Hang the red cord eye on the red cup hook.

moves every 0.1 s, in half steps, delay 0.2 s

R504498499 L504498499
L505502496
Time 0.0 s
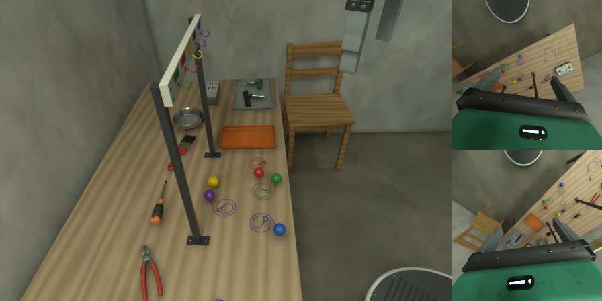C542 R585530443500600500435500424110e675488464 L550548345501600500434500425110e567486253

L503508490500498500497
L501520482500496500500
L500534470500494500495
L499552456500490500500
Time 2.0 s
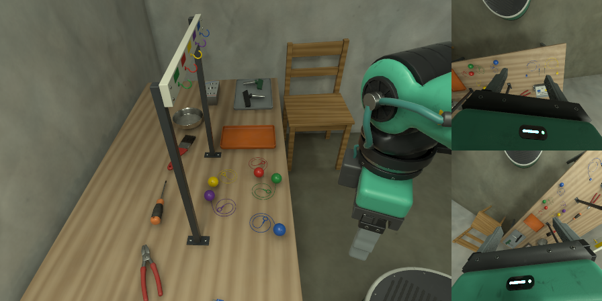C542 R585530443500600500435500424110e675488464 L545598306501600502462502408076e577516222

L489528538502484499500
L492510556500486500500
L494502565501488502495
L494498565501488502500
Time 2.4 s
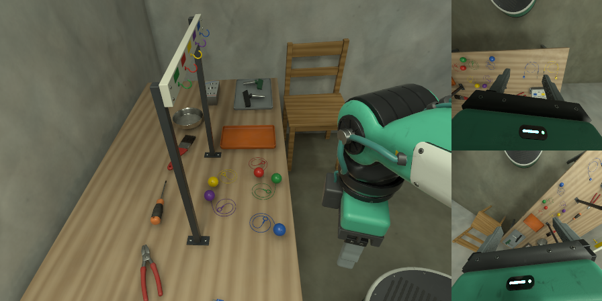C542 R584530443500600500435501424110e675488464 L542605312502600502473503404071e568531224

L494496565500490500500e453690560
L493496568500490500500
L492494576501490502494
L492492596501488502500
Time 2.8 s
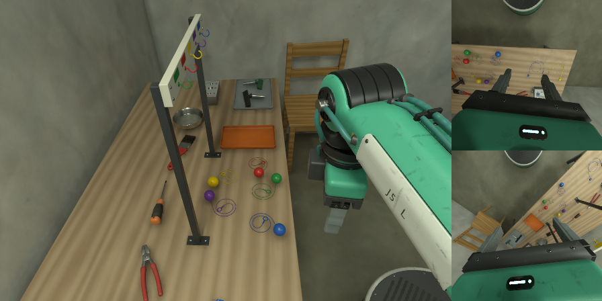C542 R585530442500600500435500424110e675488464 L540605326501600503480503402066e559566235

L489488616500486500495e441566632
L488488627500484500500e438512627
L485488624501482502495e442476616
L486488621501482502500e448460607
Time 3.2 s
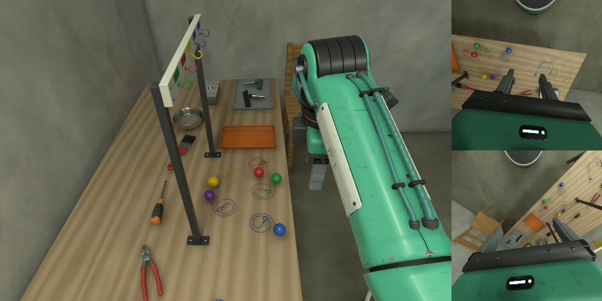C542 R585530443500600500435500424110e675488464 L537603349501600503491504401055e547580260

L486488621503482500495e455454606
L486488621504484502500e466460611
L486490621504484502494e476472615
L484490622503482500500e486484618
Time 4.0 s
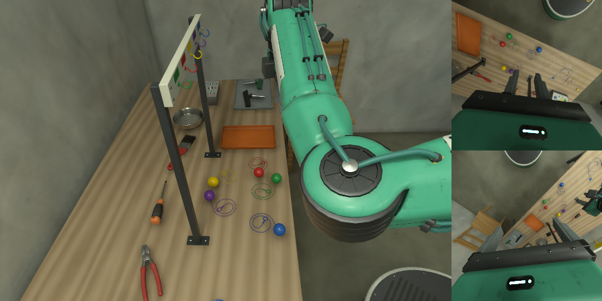C542 R585530443500600500435500424110e675488464 L529599398500600504515504401034e535569302

L484492619502484503495
L483492620503482500500
L483492618503482500495
L484494609504484502500
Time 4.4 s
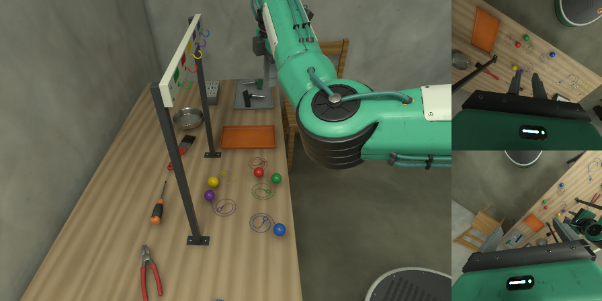C542 R585530443500600500435500424110e675488464 L525597427499600505528505404024e541564335

L486494595504486502500
L488496577504488502500
L489496558502492503497
L493500538501494502500
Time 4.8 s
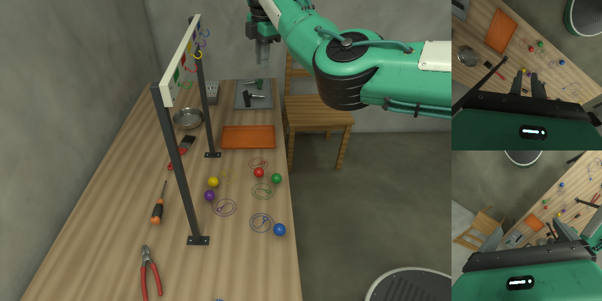C542 R585530443500600500435500424110e675488464 L522595449498600506538506408019e553556358

L496500521
L496502505503498500500
hold
L498502494
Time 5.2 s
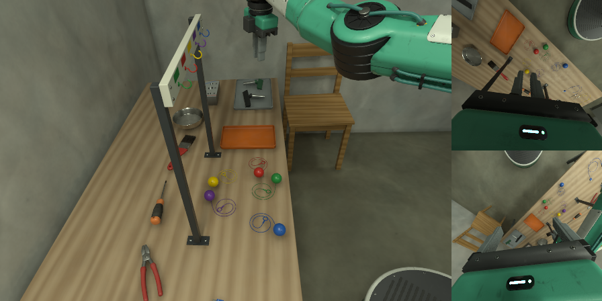C542 R585530443500600500435500424110e675488464 L521595455497600505541506409016e559552366

hold
hold
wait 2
L504498492
L506498491
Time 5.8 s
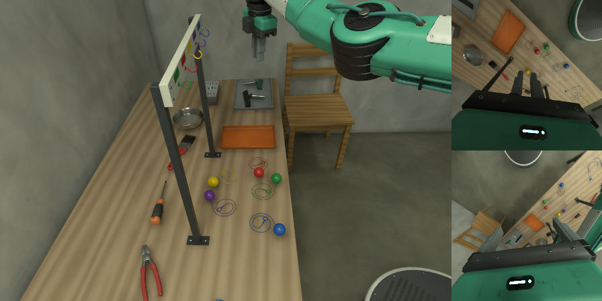C542 R585530443500600500435500424110e675488464 L521595455497600506541507409016e559553366

hold
hold
hold
hold
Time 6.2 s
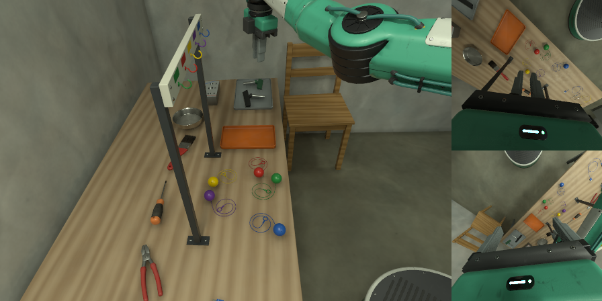C542 R585530443500600500435500424110e675488464 L521595454497600506541507409016e558553365

R503500498
R503504498e493512500 L504504495e507498510
R503512498e493520500 L504512495e507506510
R500520497e493526498 L502520496e507516510
R500526497e493532498 L502526496e508524511
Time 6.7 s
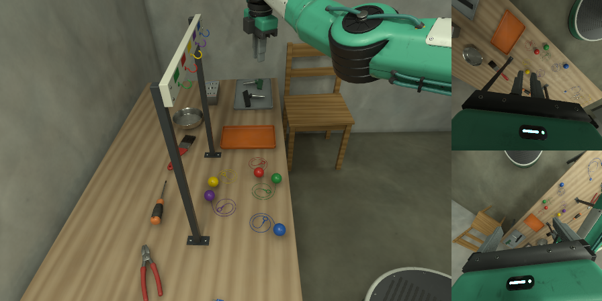C542 R585531443500600500435500424110e675489465 L521596454497600506541507409016e558554365

R500532497e493538500 L502532496e508530511
R503538498e494542502 L502536496e510536510
R503544498e494546502 L504542495e510540510
R503546498e494548502 L504548495e509542508
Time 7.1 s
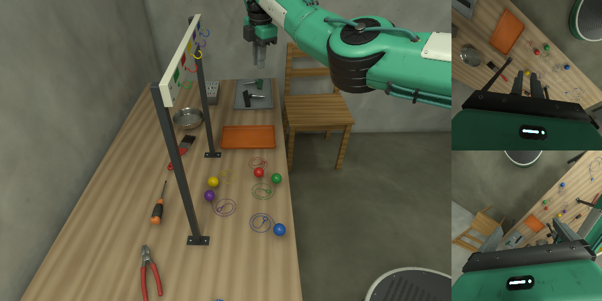C542 R585538443500600500435500424110e675496465 L521603454497600506541507409016e558561365

R500542497e493546500 L502544496e510540510
R500538497e493544500 L502538496e508536511
R502536496e494542499 L505534496e508534511
R503536498e494544499 L504534495e508534511
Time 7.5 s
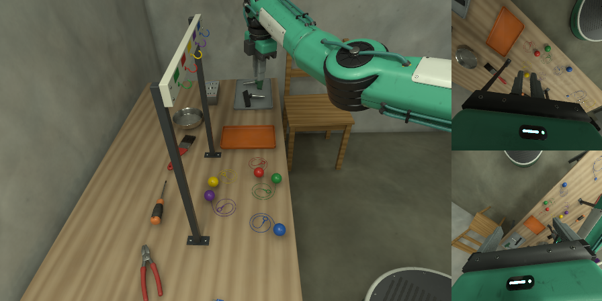C542 R585546443500600500434500424110e675503465 L521612454497600506541507409016e558568365

R503538498e494546499 L502538496e508538511
R503540498e493548500 L502540496e508538511
R500542497e493546500 L503542498e510540510
R500540497e493544500 L503538498e510538510
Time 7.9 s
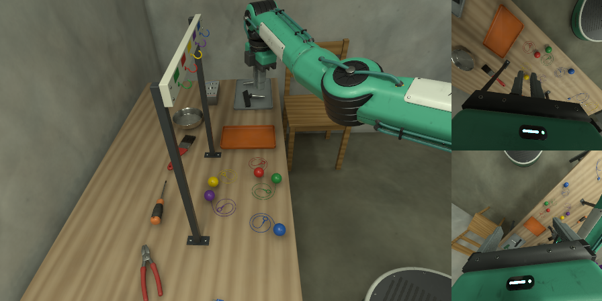C542 R585555443500600500435500424110e675511465 L521620454497600506541507409016e558576365

R502536496e494542499 L502536496e508536511
R503536498e494542499 L504534495e507534510
R503536498e494544499 L504536495e507536510
R500538497e493546498 L502536496e508536511
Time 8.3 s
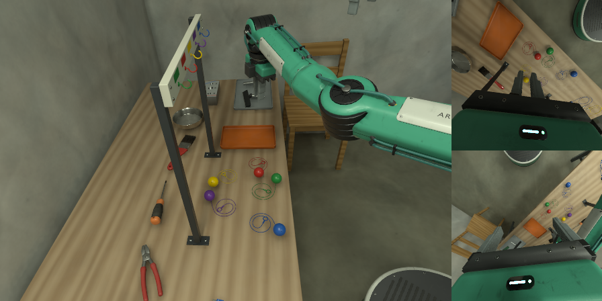C542 R585565443500600500435500424110e675522465 L521630454497600506541507409016e558587365

R500540497e493548498 L502542496e508540511
R502540499e494548499 L503542498e508540511
R503544498e494548502 L503544498e510542510
R503538498e493544500 L503536498e508538511
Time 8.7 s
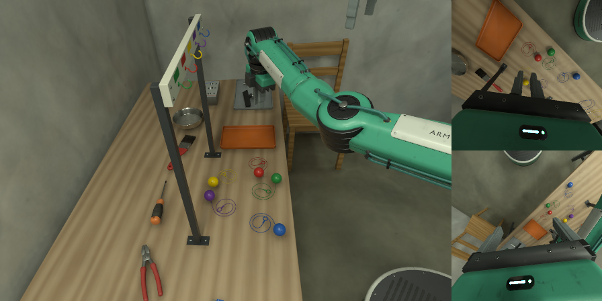C542 R585572443500600500435500424110e675529465 L521637454497600506541507409016e558594365

R502536496e494544499 L504536495e507538510
R500536497e493544498 L502536496e507538510
R500542497e493548500 L502542496e507540510
R502542499e494546502 L503542498e507540510
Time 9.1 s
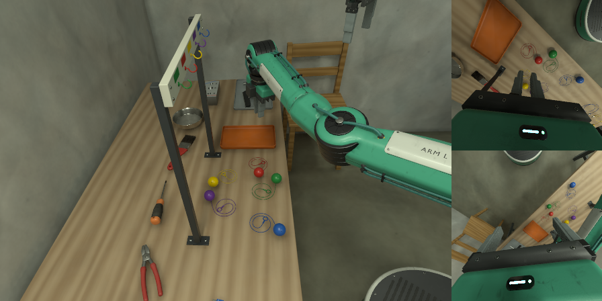C542 R585581443500600500435500424110e675537465 L521646454497600506541507409016e558602365

R502538499e494544499 L503536498e507536510
R503538498e494544499 L502538496e507538510
R502538496e494546499 L502538496e507538510
R502542499e494546499 L502542496e507542510
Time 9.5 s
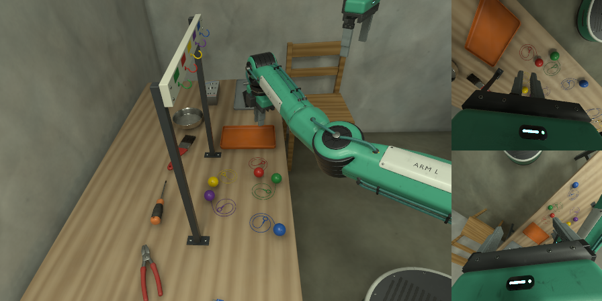C542 R585591443500600500435500424110e675548465 L521656455497600506541507409016e558613365

R502544499e494548499 L503542498e507542510
R502544499e494550502 L503544498e507544510
R500538497e493546500 L502538496e507540510
R502538496e494544499 L502538496e507538510
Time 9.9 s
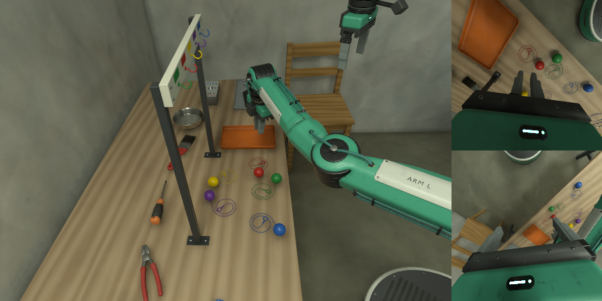C542 R585600443500600500435500424110e675558465 L521665454497600506541507409016e558623365

R502538496e494544499 L502538496e507538510
R503538498e496546501 L502538496e507538510
R502540499e496546501 L503538498e507538510
R502542499e494546499 L503540498e507540510
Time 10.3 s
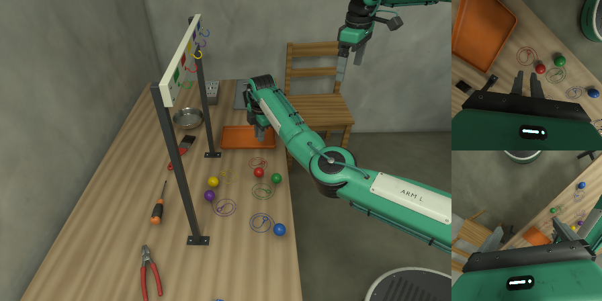C542 R585608443500600500435500424110e675564465 L521673454497600506541507409016e558629365

R502540499e494546499 L503538498e507540510
R500538497e494546499 L502538496e506540508
R500540497e494546499 L502540496e506540508
R502540499e494546499 L502542496e506540508
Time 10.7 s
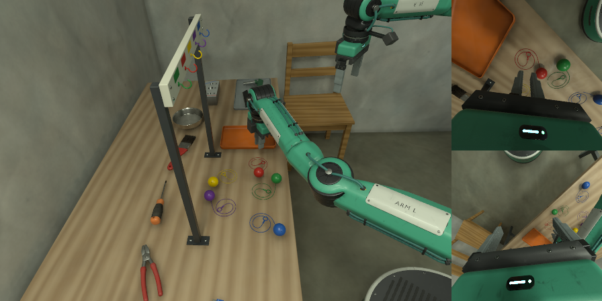C542 R585618443500600500435500424110e675575465 L521683454497600506541507409016e558640365

R502538499e494546499 L503538498e507540510
R503532498e496544498 L503530498e507536510
R502526496e495538496 L503524498e507530510
R500518497e493528498 L502518496e507522510
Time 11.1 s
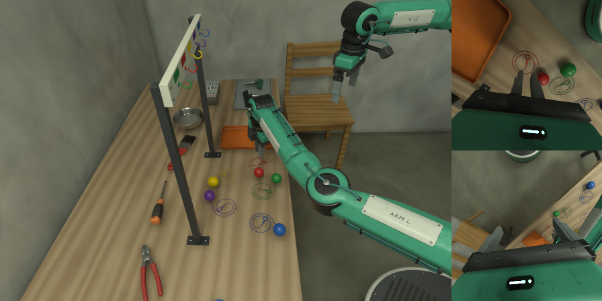C542 R585626443500600500435500424110e675584465 L521691454497600506541507409016e558649365

R502512499e494518499 L502512496
hold
hold
hold
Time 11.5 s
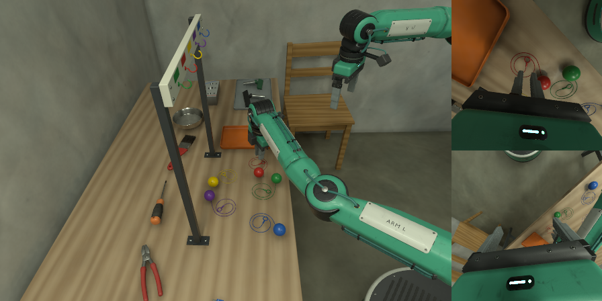C542 R585630443500600500435500424110e675587464 L521695454497600506541507409016e558652365

hold
L502512499
L501522502
L501536504
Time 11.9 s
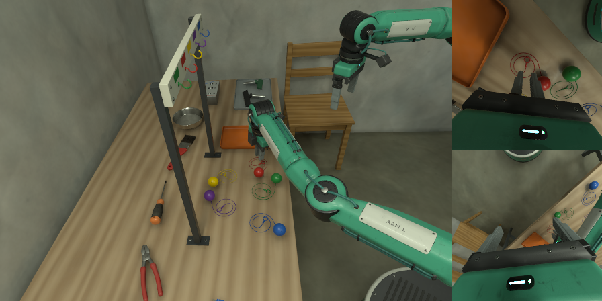C542 R585630443500600500435500424110e675588464 L521696454497600506541507409016e558653365

L501542504
L501542502
L502532499
L502520499
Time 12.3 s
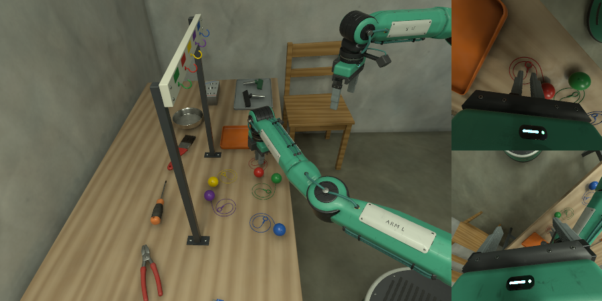C542 R585630443500600500435500424110e675588464 L521704456497600506541507409016e560656367

L502510499
L503506498
hold
L503508498500500500484
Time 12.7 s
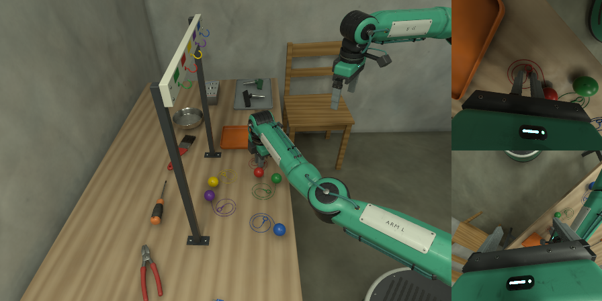C542 R585630443500600500435500424110e675588464 L521707456497600506541507409016e561657367

hold
hold
L500506500
hold
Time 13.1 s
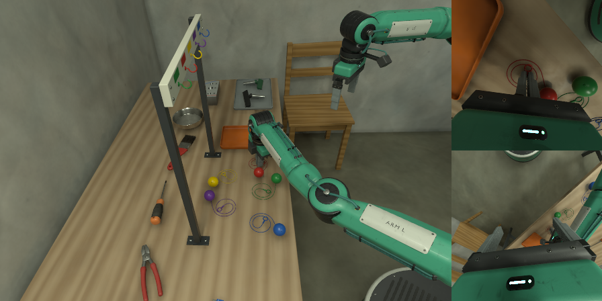C542 R585630443500600500435500424110e675588464 L521707455497600506541507409003e561657367

hold
hold
R499496498 L500502500
R499488498e496492501 L500494500e505488506
R502478499e496482501 L500484500e505476506
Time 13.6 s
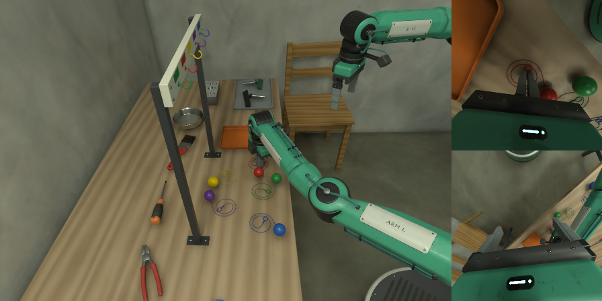C542 R585630443500600500435500424110e675588464 L521707455497600506541506409003e561657368

R503470498e497472502 L503470498e505466506
R505462496e496466501 L505458496e506462508
R502454496e494460499 L504450495e509454508
R500448497e494458499 L502448496e507450510
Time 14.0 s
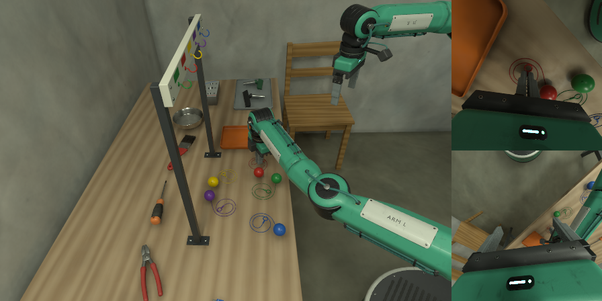C542 R585625443500600500435500424110e675584464 L521703456497600506541507409003e561653367

R500442497e493456498 L502442496e507446510
R502442499e495456496 L503442498e507446510
R503452498e494460499 L503450498e509452508
R503456498e494462499 L502454496e510454510
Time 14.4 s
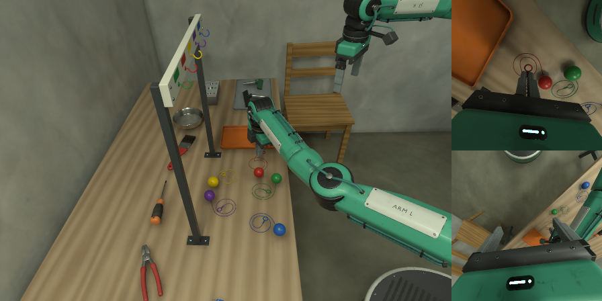C542 R585614443500600500435500424110e675574464 L521692456497600506541507409003e561643367

R500460497e494462499 L502458496e509458508
R500456497e494462499 L502456496e509456508
R500458497e494462502 L504458495e509456508
R502456499e496460501 L502454496e509454508
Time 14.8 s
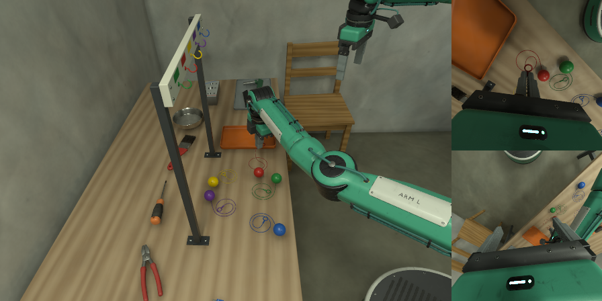C542 R585605443500600500435500424110e675564464 L521682456497600506541507409003e561634367

R502454499e494460499 L503454498e510452510
R502454499e494462499 L503456498e510454510
R502458496e496462501 L502458496e509456508
R502458496e496462501 L504456495e509454508
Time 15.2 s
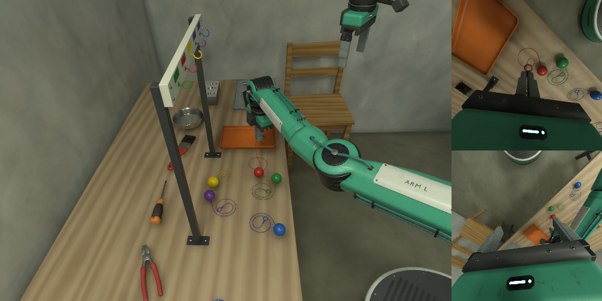C542 R585595443500600500435500424110e675555464 L521673456497600506541507409003e561625367

R502454499e494460499 L502452496e509452508
R502454499e494462499 L502452496e510454510
R503454498e494462499 L502454496e510456510
R502458496e493462500 L505458496e510456510
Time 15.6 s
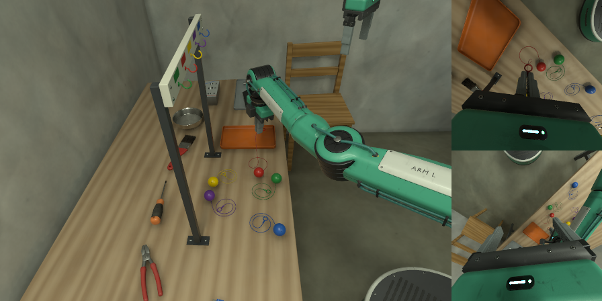C542 R585586443500600500435500424110e675546464 L521664456497600506541507409003e560615367

R500458497e493460500 L505456496e510454510
R502454499e493458500 L502452496e510452510
R502450499e494458499 L502450496e510450510
R503450498e494460499 L504452495e508450511
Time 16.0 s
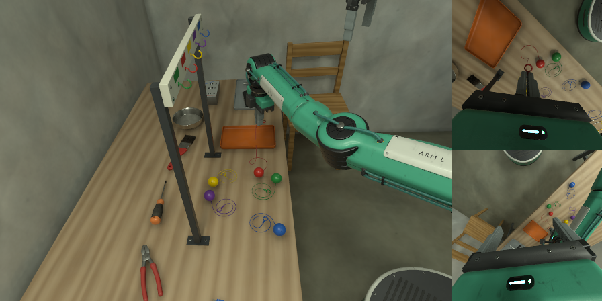C542 R585577443500600500435500424110e675537464 L521655456497600506541507409003e561607367

R502454496e494462499 L504454495e507452510
R500458497e494462499 L502456496e510454510
R500458497e493462500 L502456496e511454512
R502456499e493460500 L502454496e510452510
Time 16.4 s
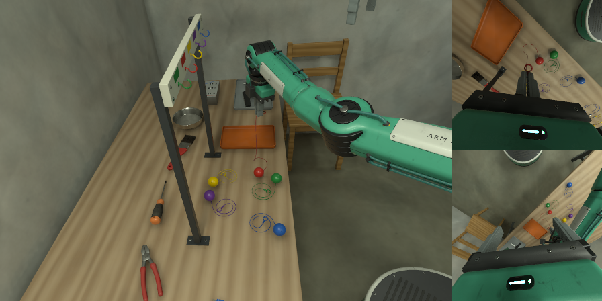C542 R585566443500600500435500424110e675525464 L521644456497600506541507409003e560595367

R503456498e496460501 L505456496e510454510
R503462498e494462502 L504462495e510456510
R502470496e494470502 L504470495e511464512
R502480499e493482500 L502478496e511474512
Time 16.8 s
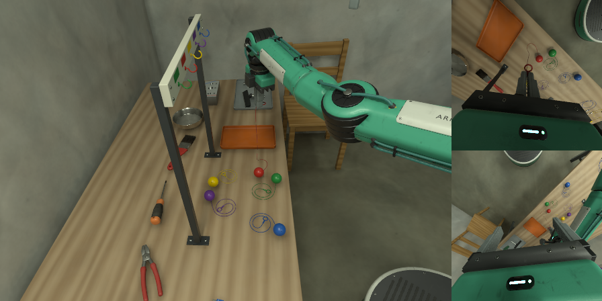C542 R585558443500600500435500424110e675516464 L521635456497600506541507409003e560586367

R502488499
L502494496
hold
hold
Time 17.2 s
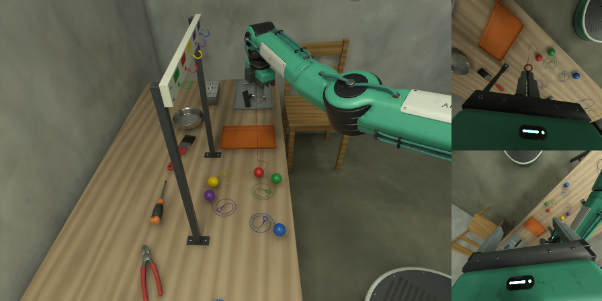C542 R585555443500600500435500424110e675513464 L521633456497600506541507409003e560583367

hold
hold
hold
hold
hold
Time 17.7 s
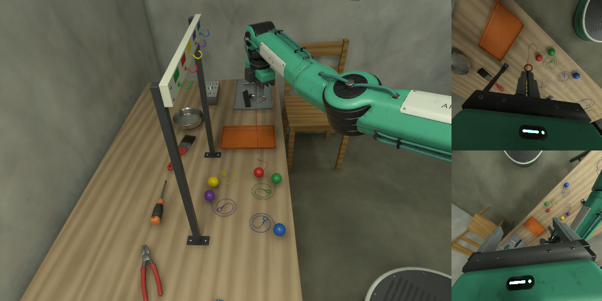C542 R585555443500600500435500424110e675513464 L521633456497600506541507409003e560583367

L504496495
L504488492500508500500
L502478486500520500500
L503460478499538498500
L503446470498556497500
L505430466496570498500
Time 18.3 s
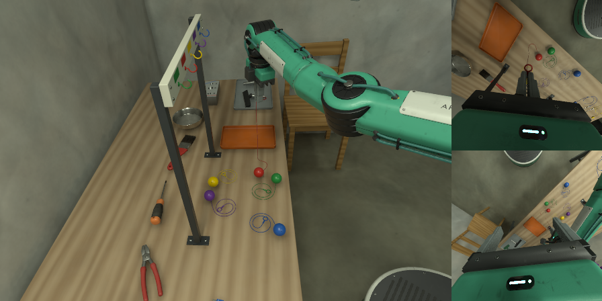C542 R585555443500600500435500424110e675513464 L521630455497600506532507405003e558582364

L506422461494580499500
L502416456493584500500e483454480
L497412452493584500500
L487414450494584502500
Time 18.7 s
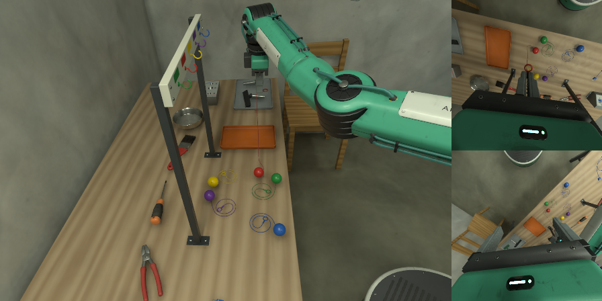C542 R585555443500600500435500424110e675513464 L521618449500600505487505401003e554578360

L482420446496586501500
L477424442497586500500
L474430442497584500500
L474438442497584500500
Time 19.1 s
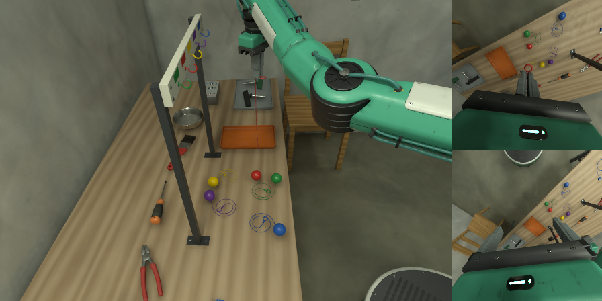C542 R585555443500600500435500424110e675513464 L518598437500600501426501433003e547567351

L475444444498586501500e485468466
L476452448497586500500e489456466
L476456451497586500500e491454474
L474462455494586499500e498464484
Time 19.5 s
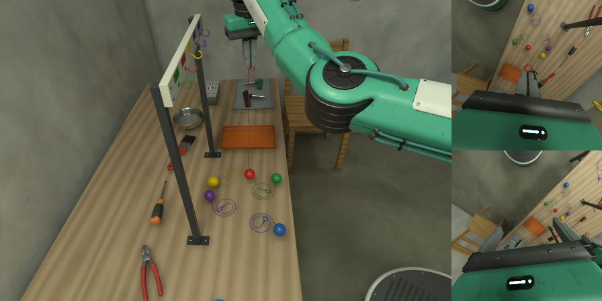C542 R585555443500600500435500424110e675513464 L513587427500600500402500482003e544563344

L474468459491584502500e502462489
L475474464489584506500e502466489
L480476467490586507500e500476483
L482482469492586509500e494488479
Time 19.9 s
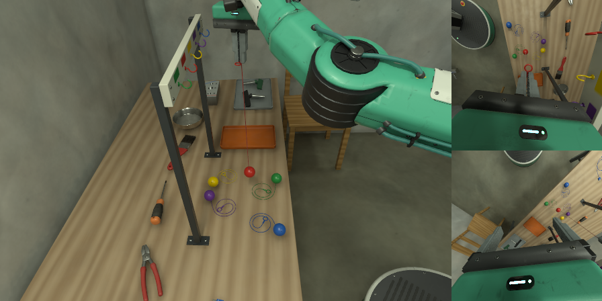C542 R585555443500600500435500424110e675513464 L506579416498600496413501550003e542552337

L482484469493584510500e491492472
L477484470494582512500e489496468
L476486471496580511500e489496466
L472486473498566507500
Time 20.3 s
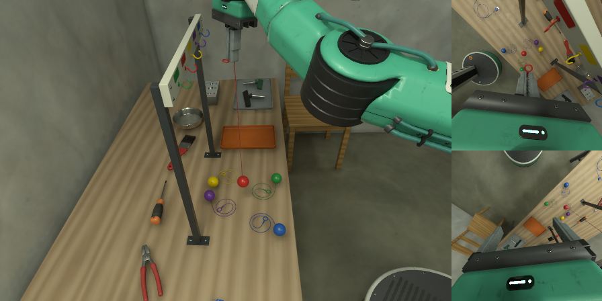C542 R585555443500600500435500424110e675513464 L501576410487599494459500591003e540550329

L471486474499550506500
L474486479501532504500
L480488483500516503500
L488490487
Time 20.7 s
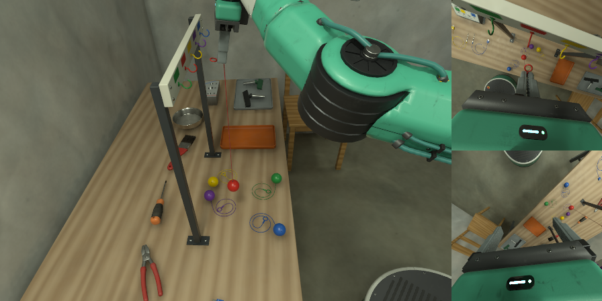C542 R585555443500600500435500424110e675513464 L495573405480598500502500600003e538549322

L493492490
hold
hold
hold
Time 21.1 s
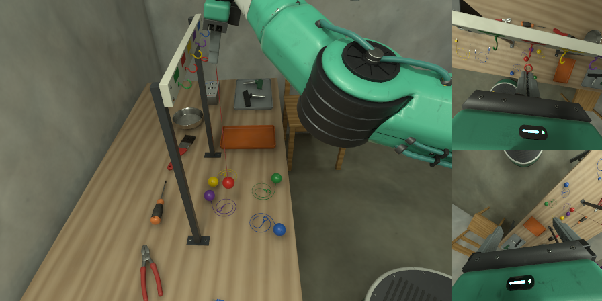C542 R585555443500600500435500424110e675513464 L491572402480598501506500600003e538549321

hold
hold
L504496502
hold
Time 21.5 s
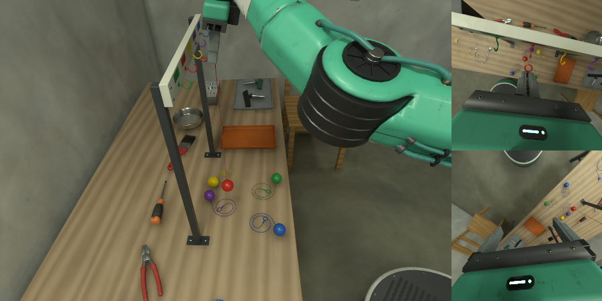C542 R585555443500600500435500424110e675513464 L491572402480598501506500600003e538549321

hold
L504498499
hold
hold
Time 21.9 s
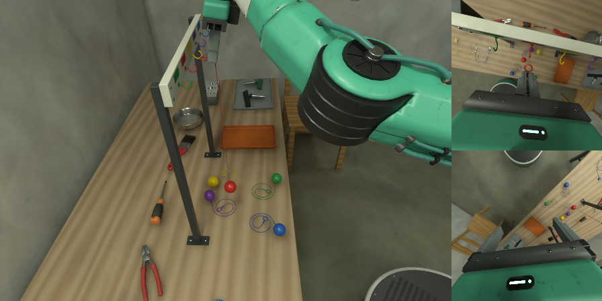C542 R585555443500600500435500424110e675513464 L491572403480598501506500600003e538549321

hold
hold
hold
hold
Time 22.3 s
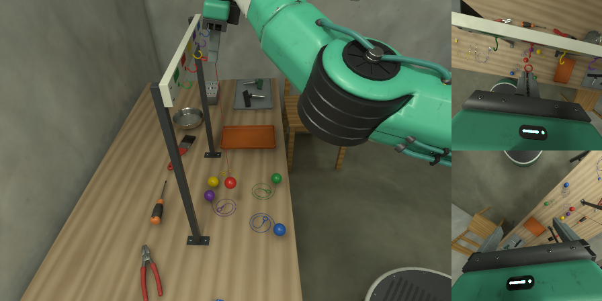C542 R585555443500600500435500424110e675513464 L491572403480598501506500600003e538549321

hold
hold
hold
hold
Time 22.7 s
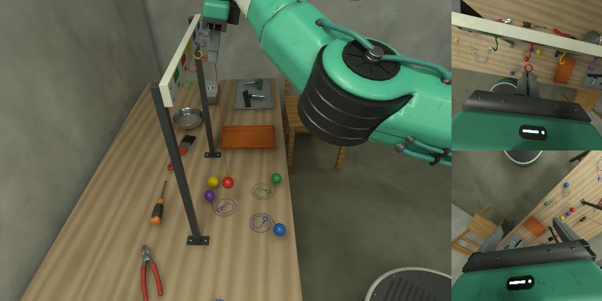C542 R585555443500600500435500424110e675513464 L491572403480598501506500600003e538549321

hold
hold
hold
hold
